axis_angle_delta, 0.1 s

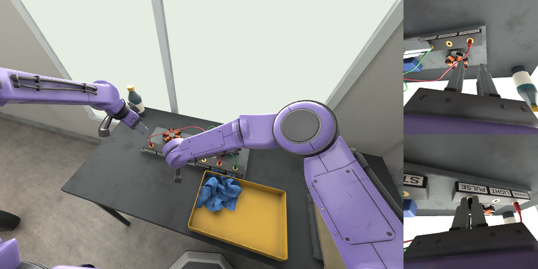R 528 131 781, 56 17 -81, -29 96 0, 10. L 565 277 883, 28 -19 -94, 56 83 0, 28. Base. Camera 127 5 1371, 65 4 -76, 7 -100 0

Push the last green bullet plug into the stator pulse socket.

right position: 0.1 0.0 -0.3; rotation: 0.82 0.58 0.00 0.1; gripper: 0.0
left position: 0.0 0.0 -0.1
base: 0.0 0.0 0.0
